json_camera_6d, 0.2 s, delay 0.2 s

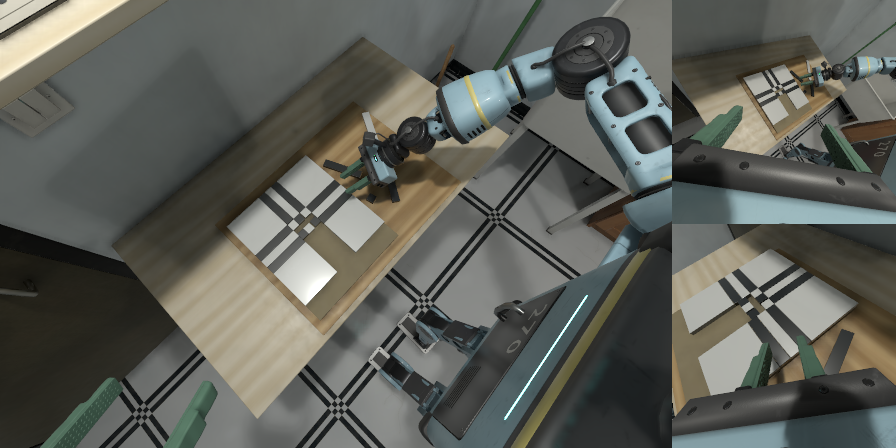R 32 -109 805, -73 43 54, -31 -90 31, 36. L -186 175 313, 17 -47 86, 97 -10 -24, 110. Base. Camera 806, -1 -32 -95
{"right": {"position": [0.032, -0.109, 0.805], "rotation": [-0.615, -0.055, -0.787, -0.309, -0.901, 0.305], "gripper": 0.036}, "left": {"position": [-0.186, 0.175, 0.313], "rotation": [-0.197, -0.877, -0.439, 0.965, -0.095, -0.244], "gripper": 0.110}, "base": [0.000, 0.000, 0.000]}

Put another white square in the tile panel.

{"right": {"position": [0.109, -0.184, 0.833], "rotation": [-0.642, -0.332, -0.691, 0.143, -0.938, 0.317], "gripper": 0.036}, "left": {"position": [-0.186, 0.175, 0.312], "rotation": [-0.197, -0.877, -0.438, 0.965, -0.096, -0.243], "gripper": 0.110}, "base": [0.000, 0.000, 0.000]}
